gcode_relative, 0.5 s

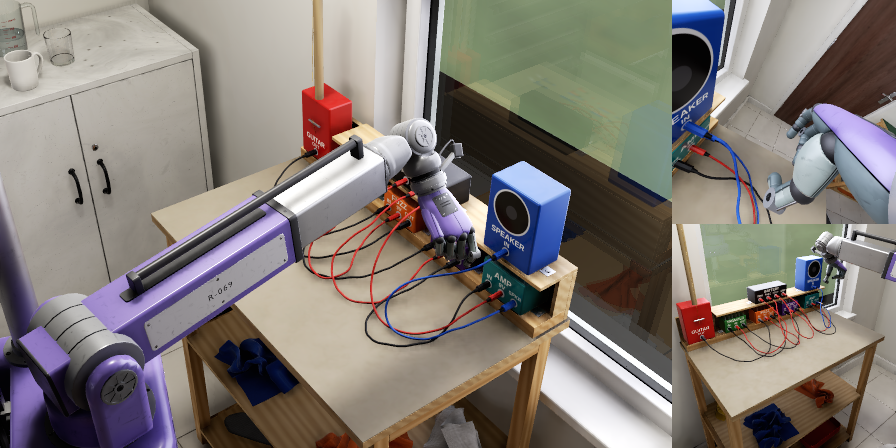R 701 189 1055, 9 5 -100, 24 -97 -3, 32, tips 15 12 110, 15 83 111, 6 36 87, -9 32 77, -18 32 68. Base. Camera 146 -916 2053, 23 76 -61, 96 -29 0

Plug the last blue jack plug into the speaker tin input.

G91 G1 X-57.2 Y-20.1 Z29.2 A0.0 B0.0 C0.0 S35.6
M100 (index) -0.9 1.6 0.2
M100 (little) -0.3 0.0 2.1
